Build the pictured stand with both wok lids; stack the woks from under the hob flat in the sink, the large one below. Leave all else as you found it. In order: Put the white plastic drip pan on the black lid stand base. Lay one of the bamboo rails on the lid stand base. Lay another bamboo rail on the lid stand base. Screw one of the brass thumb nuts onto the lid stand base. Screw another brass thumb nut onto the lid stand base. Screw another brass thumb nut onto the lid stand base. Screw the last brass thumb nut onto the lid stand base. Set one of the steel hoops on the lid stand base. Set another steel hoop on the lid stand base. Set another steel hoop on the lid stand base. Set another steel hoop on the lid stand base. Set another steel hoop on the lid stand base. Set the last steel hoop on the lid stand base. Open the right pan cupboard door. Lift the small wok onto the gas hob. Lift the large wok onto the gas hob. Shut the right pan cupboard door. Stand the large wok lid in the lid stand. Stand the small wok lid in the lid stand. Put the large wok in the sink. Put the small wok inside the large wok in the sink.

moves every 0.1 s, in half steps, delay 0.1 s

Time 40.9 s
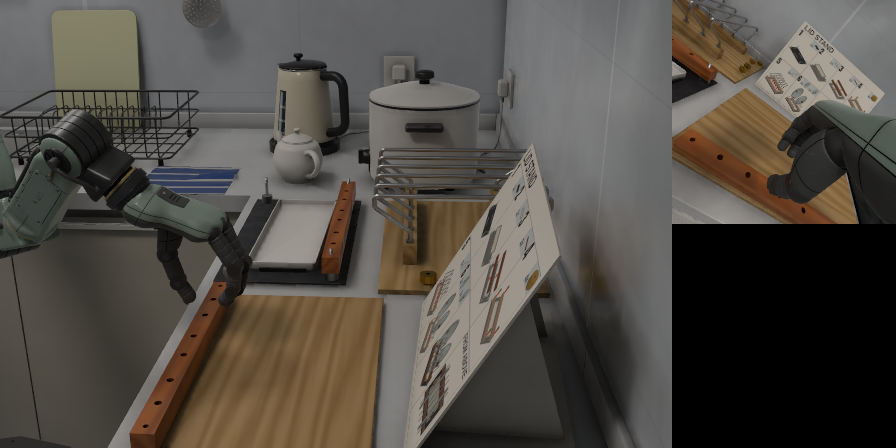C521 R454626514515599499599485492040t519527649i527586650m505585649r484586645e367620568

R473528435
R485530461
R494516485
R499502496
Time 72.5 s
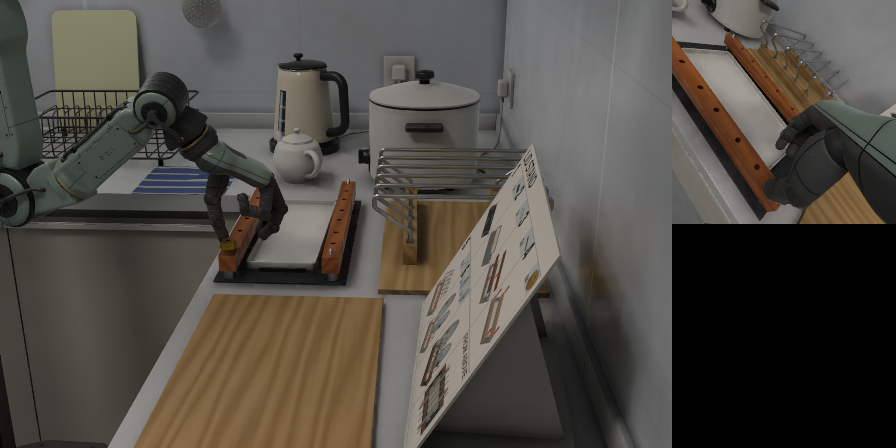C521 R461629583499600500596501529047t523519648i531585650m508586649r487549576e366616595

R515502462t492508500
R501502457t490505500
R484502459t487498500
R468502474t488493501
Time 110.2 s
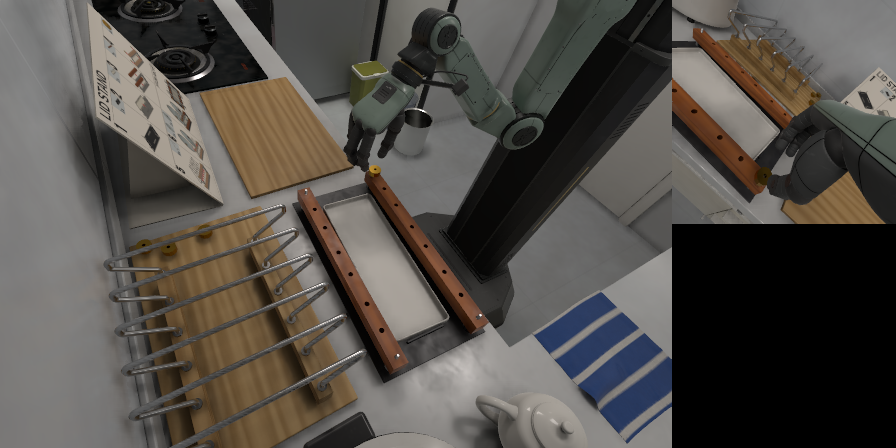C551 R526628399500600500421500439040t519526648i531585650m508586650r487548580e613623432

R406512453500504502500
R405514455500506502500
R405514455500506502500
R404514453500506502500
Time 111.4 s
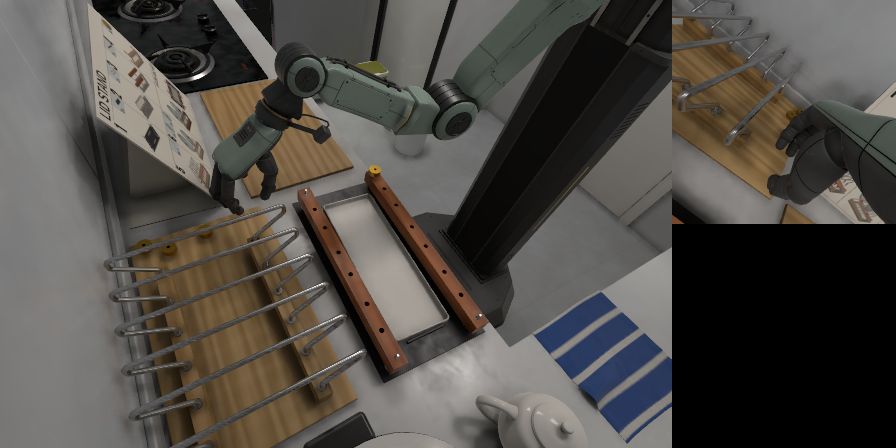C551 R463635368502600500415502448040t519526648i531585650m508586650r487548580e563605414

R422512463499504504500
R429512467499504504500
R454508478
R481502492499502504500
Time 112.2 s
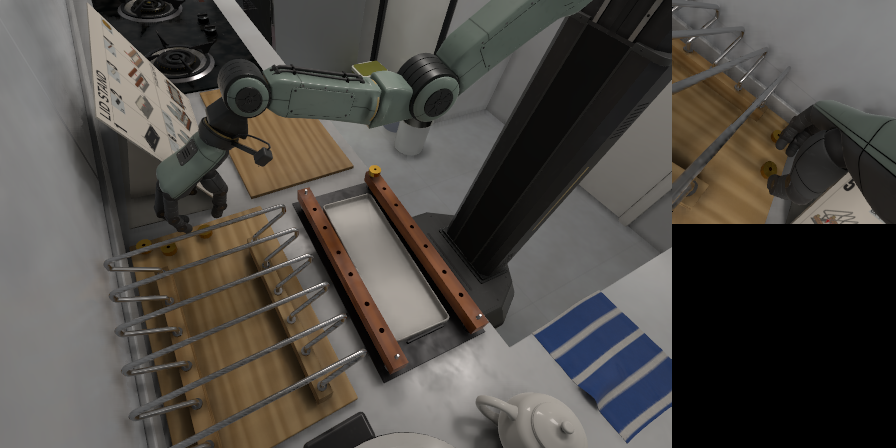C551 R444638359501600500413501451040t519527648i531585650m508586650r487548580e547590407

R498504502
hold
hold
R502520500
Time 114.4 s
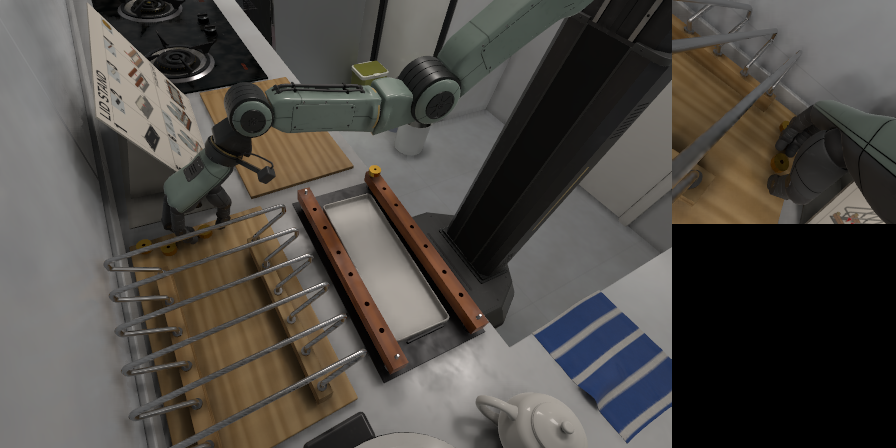C551 R444647359500600500413500451037t519527648i531583650m508583650r487548580e549592408

Rt500511500i500494500m500494500
Rt500505500i500495500m500499500
Rt500504498i499496499m500496498
Rt502515495i498491497m499491496r500500497
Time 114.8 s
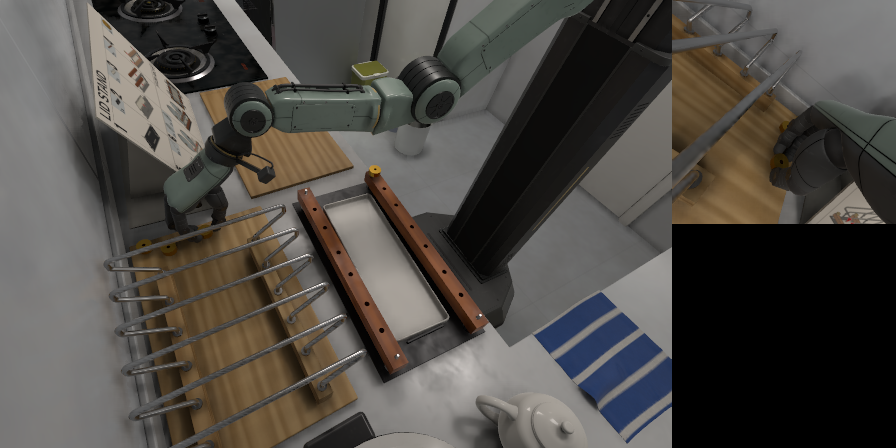C551 R444647359500600500413500451021t519536650i531575651m508576651r487548580e549592408

Rt502517494m499490496r500500496
Rt502518495i499491497m500491497
Rt502518495m500491497r500500497
Ri499490497r500500497
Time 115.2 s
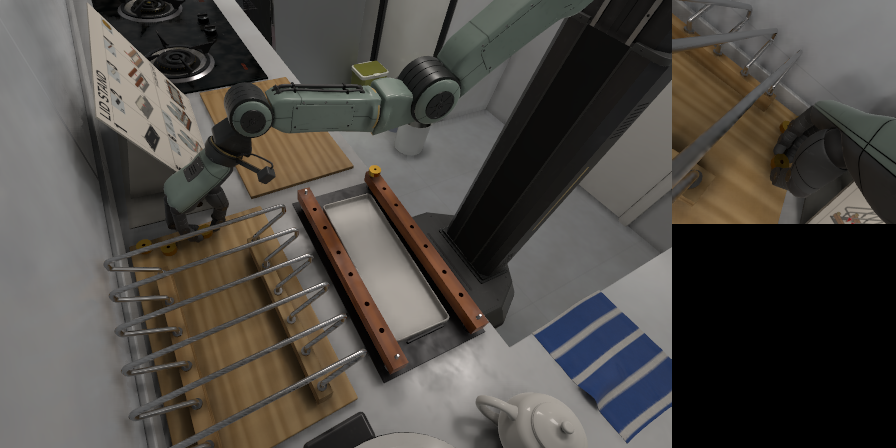C551 R444647359500600500413500451018t519537648i531574650m508574649r487548576e549592408

R500498500i498491497r500500497
Rt502517495m500492497r500501497
Rt501516495i498492497r500501497
Rt501515495m500493497r500501497
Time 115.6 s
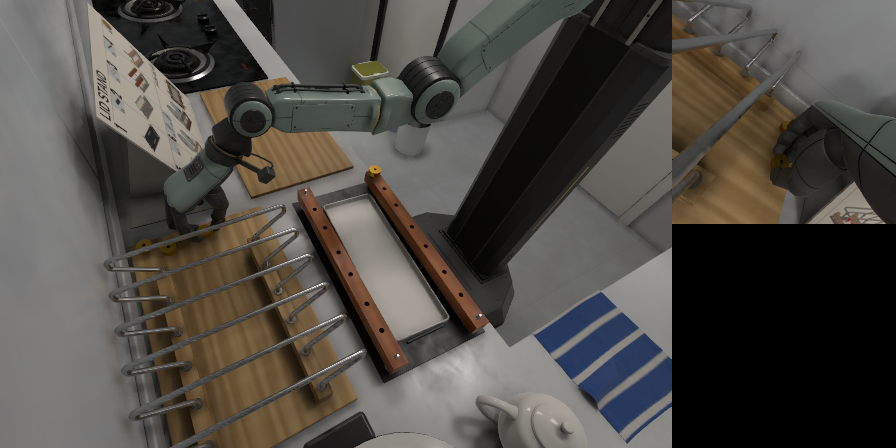C551 R444647359500600500413500451017t519537648i531574650m508573650r487549572e549592408

Rt501515496r500501497
Ri499492498
hold
R502496500t502516495r500502499
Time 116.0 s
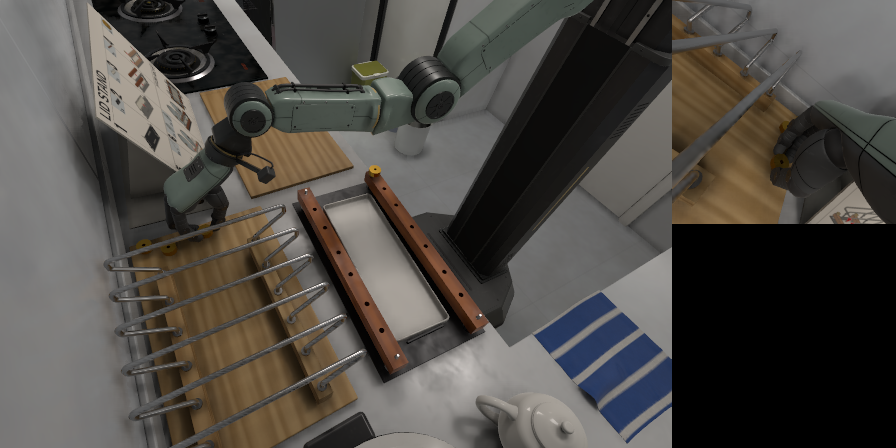C551 R444647359500600500413500451018t519537648i531574650m508573650r487550569e549592408

R509472504500496500500
R520450510500492500500
R544450522500484500500
R567464531500474498500t502517495i498490497m500491497
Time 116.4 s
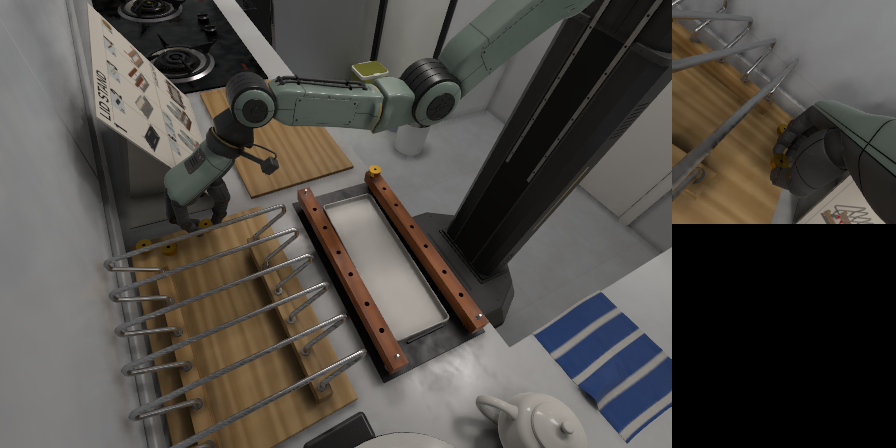C551 R446642360499600500414499449017t519537648i531574650m508574650r487552568e550594409

R580470537500468498500t502519494i498489496m500490496
R587468543500466498500t502520493
R592468546500464498500t502520494
R594466547500462498500
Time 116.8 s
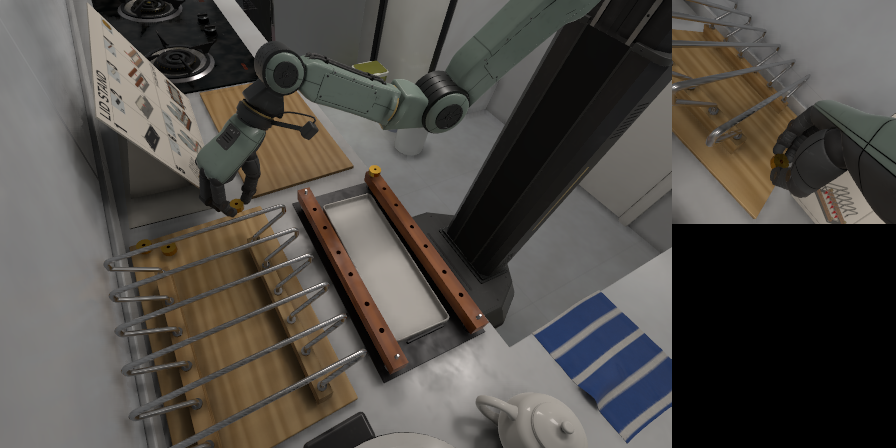C551 R462634368499600500427499431017t519537648i531573650m508574650r487552568e560603416

R597466545501460496500
R597466545501460496500
R585476541501466496500
R570494535501472496500
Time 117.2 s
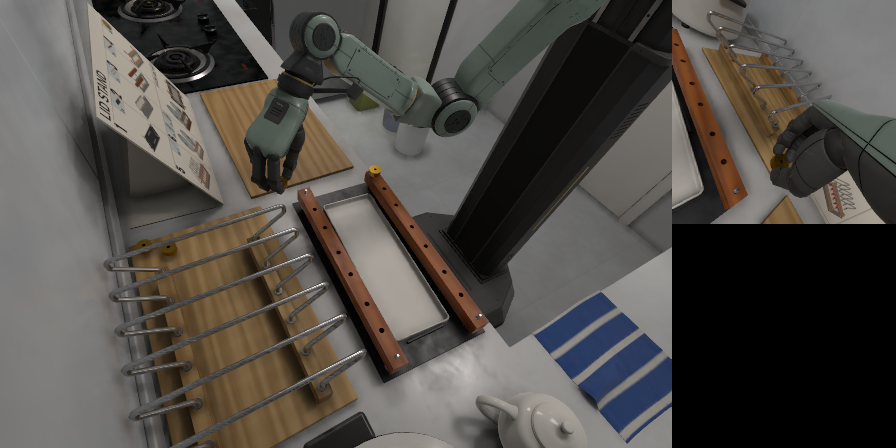C551 R483626378498600500450499413017t519537648i531573650m508573650r487552568e569610423

R548506524501480496500
hold
R504502501
hold
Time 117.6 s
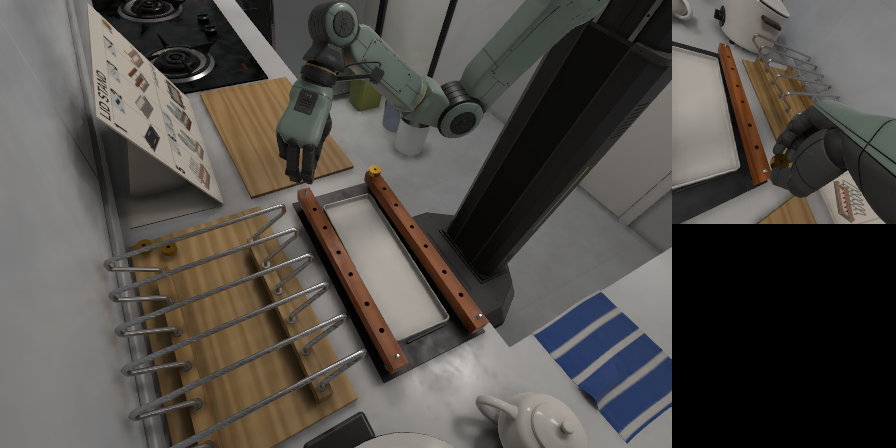C551 R494626383499600500463500407017t519537648i531573650m508573650r487552568e574612426

hold
R500516500
R498534500
R498538498498500500500
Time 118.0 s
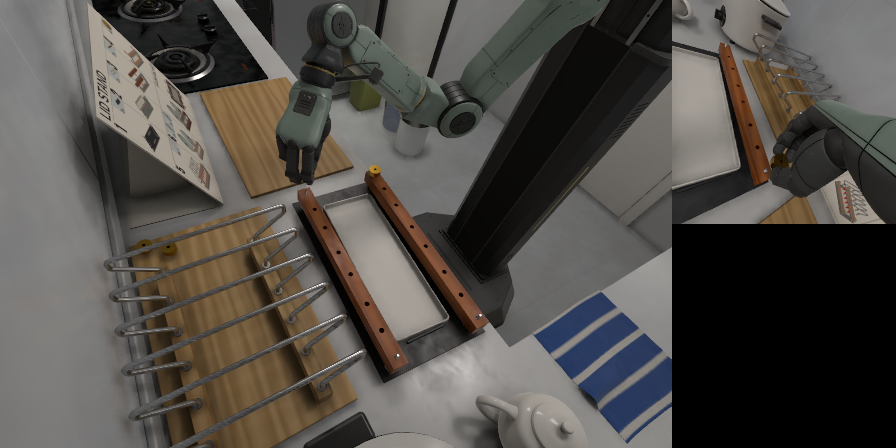C551 R494627383500600500463500407017t519537648i531573650m508573650r487552568e574613426

R500532498
R500522500
R500516500
R500508500t502513496i498493498m499493497r500500499
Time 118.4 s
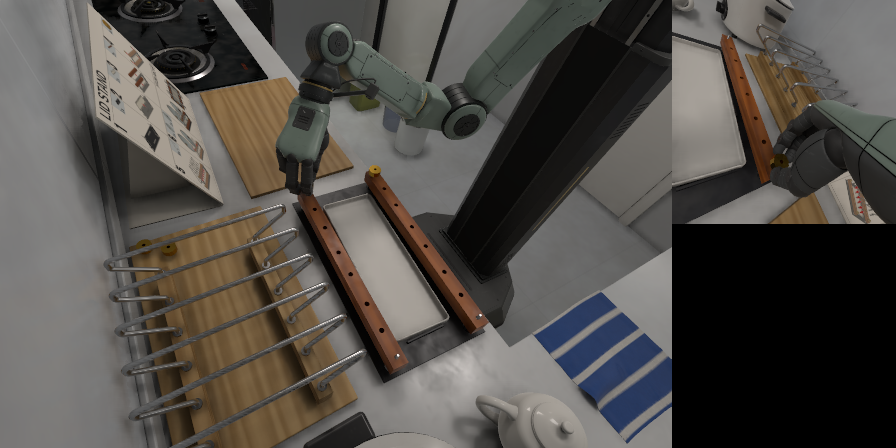C551 R493635383500600499463500407017t519537648i531573650m508573650r487552568e576614426

hold
hold
Rt502515496
Ri498492497
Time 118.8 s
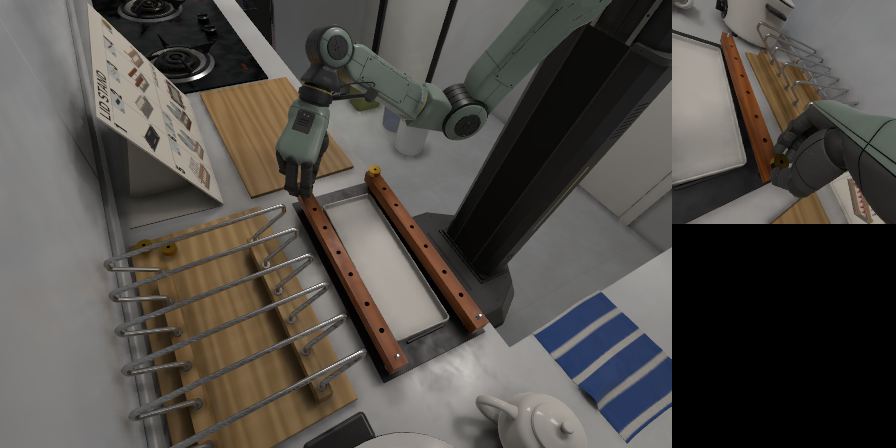C551 R493636383500600499463499407018t520537648i531574650m508573650r487552567e577614426

R500504500
R500506500500504498500
R502504500500534498500t502516495i499491497
R502502500502566498500m500492497
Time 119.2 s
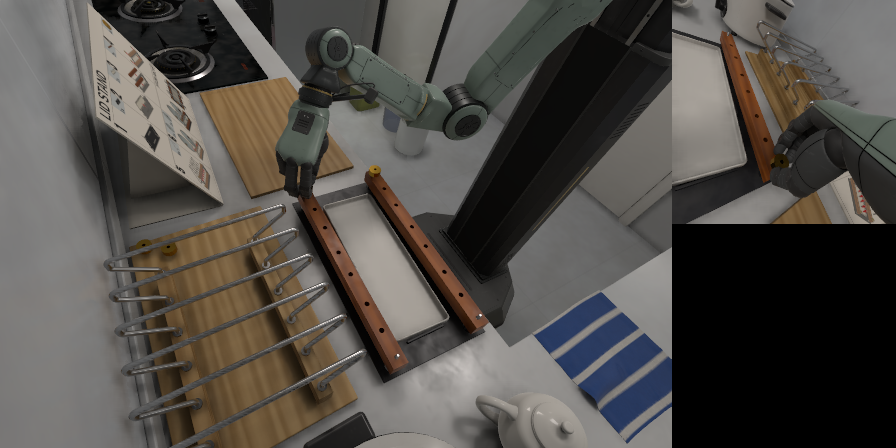C551 R493636383500600500462500407018t520537648i530574650m507573650r487552567e577614426

R502500500502576500500t502519494i498489497m500491496
R502500500500572502500t503522493i498488496m500489496
R502500500500544502500t503524492i498487496m500488495
R502500500500516500500
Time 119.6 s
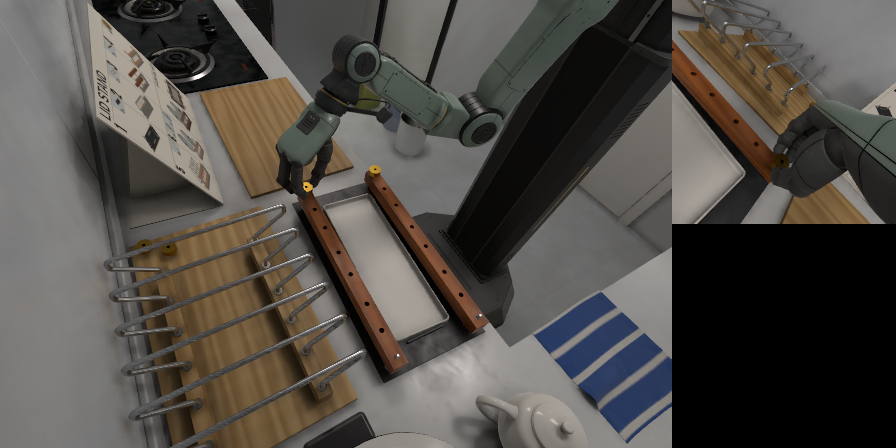C551 R493637383501600499421500438017t519538648i531574650m508573650r487552567e588618425

Rt503523492
Rt503522493m500489495
Rt502516495i498491497m500492497
Rt501506499i499497499m500497499
Rt500499500i500501500m499500500
hold
Rt500499500m500501500
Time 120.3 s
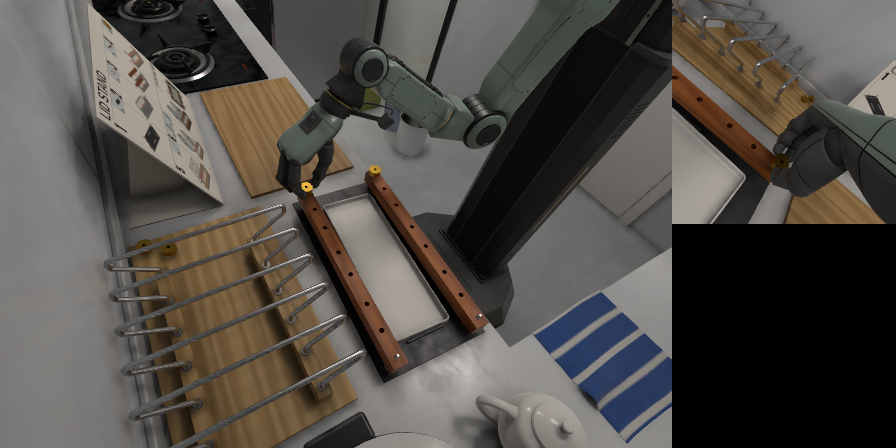C551 R493637383500600499417500444020t519537648i532575650m508575650r487552567e589618425

Ri500501500
Rt500497500i500503500m501503500
Rt500493500i499508500m500508500r500498504
Rt501491500i499511499m500512499r500497507
Ri499507500m500509499r500497509
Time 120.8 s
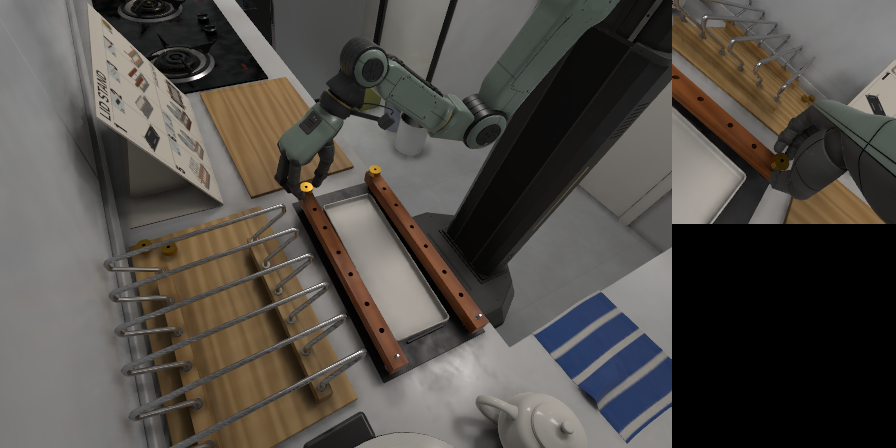C551 R494637383501600499417500444030t519532648i531581650m508581650r487551569e589618425

Rm500503500r500498507
Rr500500505
Rr500500503
R496496499m500499500r500500502
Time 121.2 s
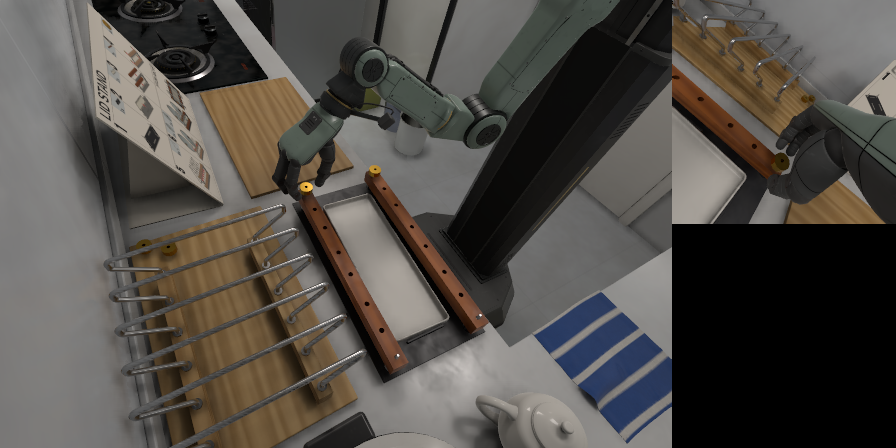C551 R494637383501600499417500444041t519527648i531586650m508586650r487548578e589618425

R493492494
R492494478r500500501
R490498461
R484500462
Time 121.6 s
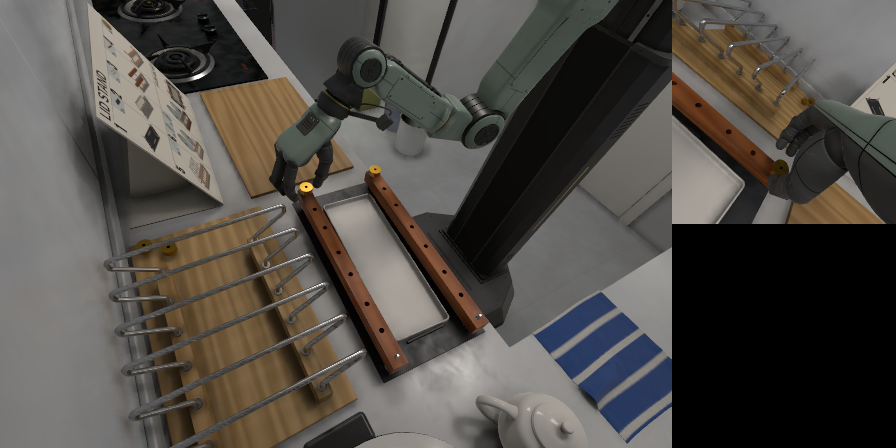C551 R492636380501600499417500444041t519526648i531586650m508586650r487548579e587618424

R476500470
R468500485t499504500
R463502500t498506500
R466502517t496506499
